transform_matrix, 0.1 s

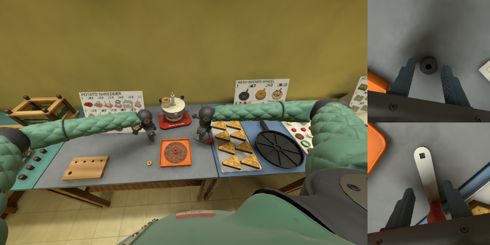R 585 -262 59, 0 0 -100, 71 -71 0, 45. L 681 78 25, 0 0 -100, 96 27 0, 40. Base. Head -14 47. Camera 141 -21 738, 65 -16 -74, -24 -97 0
right matrix: 0.708 0.706 0.000 0.585 0.706 -0.708 -0.001 -0.262 -0.001 0.000 -1.000 0.059; gripper: 0.045
left matrix: -0.267 0.964 0.000 0.681 0.964 0.267 0.002 0.078 0.001 0.001 -1.000 0.025; gripper: 0.040
base: 0.000 0.000 0.000
head: -0.243 0.828

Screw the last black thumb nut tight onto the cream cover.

left matrix: -0.268 0.964 -0.001 0.681 0.964 0.268 -0.004 0.078 -0.004 -0.002 -1.000 0.016
base: 0.000 0.000 -0.001
